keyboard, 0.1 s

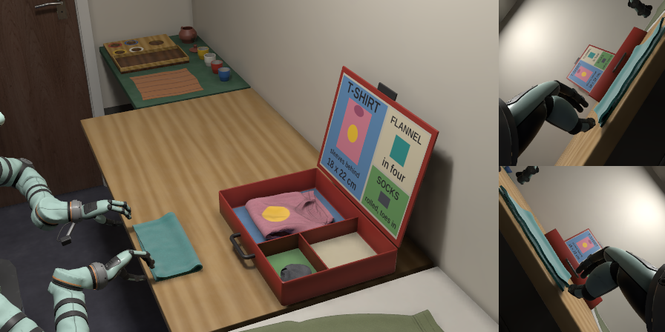R -282 1061 1283, 68 68 29, 50 -71 50, 23, tips 13 21 104, 17 57 105, 3 57 105. L -373 1059 1505, 69 66 28, -69 72 0, 22, tips 13 -22 104, 18 -57 106, 3 -57 105. Base. Camera 1882, -1 51 86, 100 2 0

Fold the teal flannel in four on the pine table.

R> d3 r11 k2 q1 j3 x1 L> d1 r11 w3 e1 j4
